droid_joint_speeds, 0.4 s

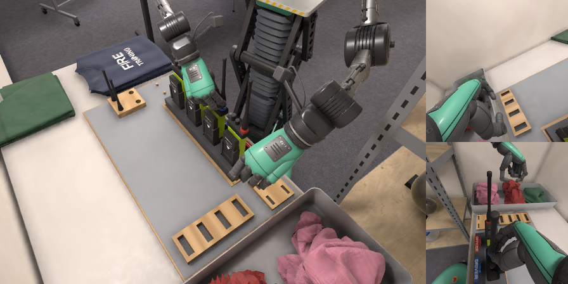R joints 65 22 -85 83 86 -51 18, 423 89 232, -44 19 -88, 67 72 -18, 7, tips 14 35 124, 24 59 125, 6 55 126, -10 40 59, -21 40 53. L joints 34 27 -4 74 50 -76 -13, 585 293 272, -7 -26 -96, -96 27 0, 18, tips 17 -24 107, 17 -70 108, 6 -43 74, -10 -40 66, -22 -39 60. Torso joints 455. Base. Camera 888 441 786, -48 -39 -79, -63 78 0

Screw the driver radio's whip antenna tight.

[-0.48, 0.12, 0.26, 0.75, -1.97, -0.53, 2.68, 1.00, 0.003, 0.003, 0.000, -0.002, -0.004, -0.001, 0.000, 0.000, 0.000, -0.002, 0.002, -0.005, -0.001, 0.002, -0.003, 0.00, 0.00, 0.00, 0.00, 0.00, 0.00, 0.00, 0.81, 0.000, 0.000, 0.000, 0.000, 0.000, 0.000, 0.000, 0.000, 0.000, 0.000, 0.000, 0.000, 0.000, 0.000, 0.000, 0.002, 0.000, 0.000, 0.000]
